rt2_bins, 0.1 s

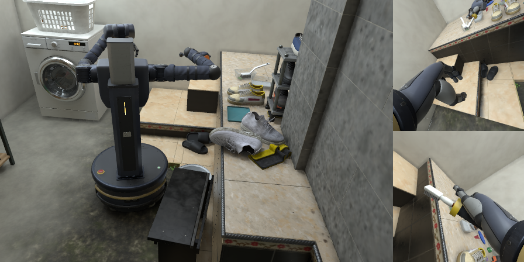R 397 -591 838, 14 -53 -84, 69 -56 46, 0, tips 65 96 79, 22 51 88, 5 47 83, -12 44 78, -29 46 70. L 543 -54 856, -10 -18 -98, -26 95 -14, 34, tips 15 -22 124, 24 -71 126, 7 -71 125, -10 -40 66, -21 -39 60. Base. Camera -1680 -69 1564, 83 -19 -53, -19 -98 6

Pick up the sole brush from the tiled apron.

0 138 146 127 136 129 135 255 128 128 128 128 128 128 128 128 128 128 128 128 128 128 128 128 128 128 128 128 128 164 128 128 128 128 128 128 128 128 128 128 128 128 128 128 128 128 128 128
